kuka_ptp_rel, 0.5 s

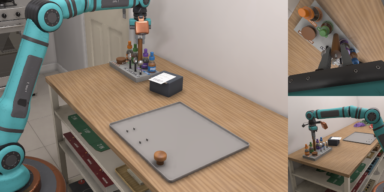R joints -29 22 73 0 85 133, 782 392 163, 0 0 -100, 97 -25 0, 25. Base. Camera 275 -1255 680, 27 86 -44, 95 -30 0

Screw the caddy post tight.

PTP_REL {A1 -0.04, A2 0.01, A3 -0.04, A4 -0.09, A5 0.16, A6 10.40}
GRIP(14.9)
